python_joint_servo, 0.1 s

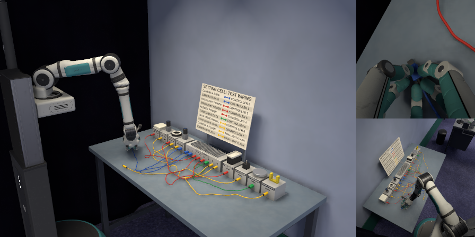R joints 33 73 101 82 48 9, 521 -77 844, 38 63 -68, -35 -58 -73, 19, tips 0 -19 147, 18 -6 146, 8 15 144, -8 15 144, -17 -6 147. Torso joints 878. Base. Camera -466 -1829 1748, 58 74 -34, 79 -62 0
arm.servo_j([0.571, 1.268, 1.758, 1.440, 0.831, 0.155])
arm.gripper.move(0.019)
arm.move_thumb(0.000, -0.019, 0.147)
arm.move_index(0.018, -0.006, 0.146)
arm.move_middle(0.008, 0.015, 0.144)
arm.move_ring(-0.008, 0.015, 0.144)
arm.move_little(-0.017, -0.006, 0.147)
torso.move(0.878)
base.move(0.000, 0.000, 0.000)

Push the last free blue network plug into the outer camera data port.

arm.servo_j([0.581, 1.210, 1.810, 1.424, 0.828, 0.162])
arm.gripper.move(0.020)
arm.move_thumb(0.000, -0.018, 0.147)
arm.move_index(0.017, -0.005, 0.147)
arm.move_middle(0.006, 0.016, 0.145)
arm.move_ring(-0.006, 0.018, 0.145)
arm.move_little(-0.017, -0.005, 0.147)
